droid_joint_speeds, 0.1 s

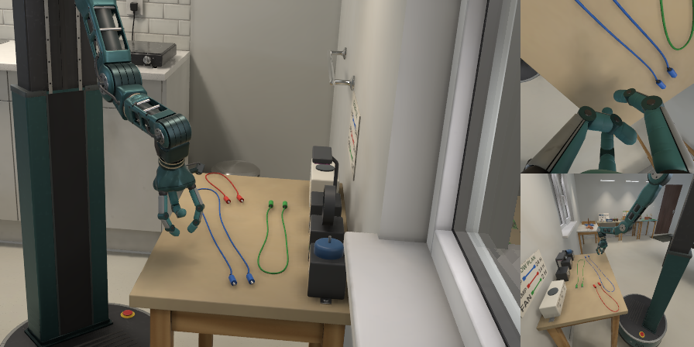R joints 4 26 59 13 -110 13, 511 4 837, 24 5 -97, 93 -31 22, 30, tips 0 29 105, 18 10 153, -18 10 153. Torso joints 789. Base. Camera 1716 -824 1487, -71 62 -33, 65 76 5

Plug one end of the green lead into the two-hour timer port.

[-0.26, 0.02, 0.21, 0.64, 0.12, 0.89, 0.80, 0.000, 0.000, 0.000, 0.000, 0.000, 0.000, 0.000, 0.000, 0.000, 0.000, 0.000, 0.000, 0.00]
